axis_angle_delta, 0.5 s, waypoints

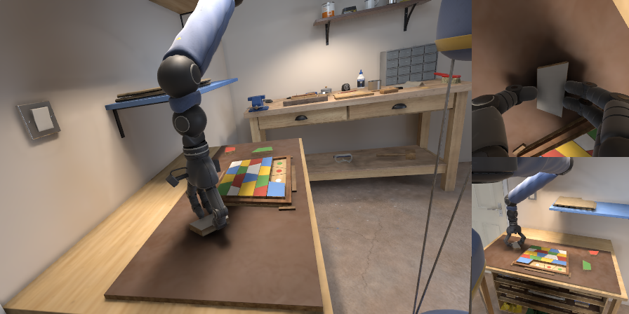R 775 -146 38, 1 0 -100, 42 -91 0, 43, tips 0 -32 159, 15 33 160, -15 33 160. Base. Camera 718 419 388, -6 -94 -32, -98 11 -16

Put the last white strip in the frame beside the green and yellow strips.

position: -2.8 -2.1 3.1; rotation: 0.01 0.00 -1.00 16.3; gripper: 2.8; thumb: 0.0 0.8 -0.3; index: 0.0 -0.6 -0.2; middle: 0.0 -0.6 -0.2
base: 0.0 0.0 0.0
